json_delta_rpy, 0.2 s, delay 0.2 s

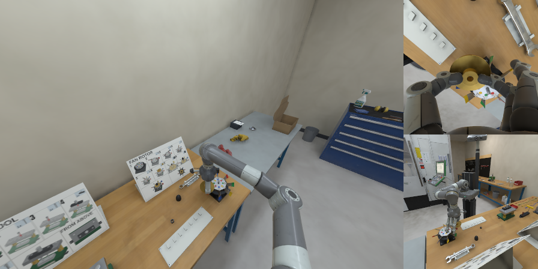R 572 250 137, 0 0 -100, 98 20 0, 28, tips 0 -28 158, 30 94 176, 0 24 160, -30 96 176. Base. Camera 28 174 870, 82 17 -54, 20 -98 0

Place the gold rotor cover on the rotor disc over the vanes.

{"arm": {"position": {"x": 27.6, "y": -24.0, "z": -1.2}, "rotation": {"roll": 0.3, "pitch": -0.1, "yaw": 0.6}, "grip": 0.09}}
